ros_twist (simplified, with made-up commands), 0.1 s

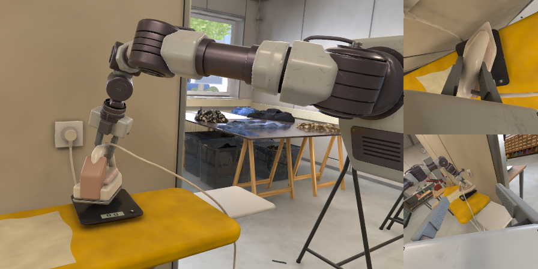R 454 -193 346, 54 84 -7, 82 -54 -19, 104. L 689 431 152, 33 11 -94, -60 -75 -29, 31. Camera -233 689 398, 82 -54 -18, -54 -84 6

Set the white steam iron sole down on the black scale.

right_twist: {linear: {x: 0.000, y: 0.000, z: 0.000}, angular: {x: 0.00, y: 0.00, z: 0.00}}
right_gripper: {position: 0.104}
left_twist: {linear: {x: 0.000, y: 0.000, z: 0.000}, angular: {x: 0.00, y: 0.00, z: 0.00}}
left_gripper: {position: 0.000}
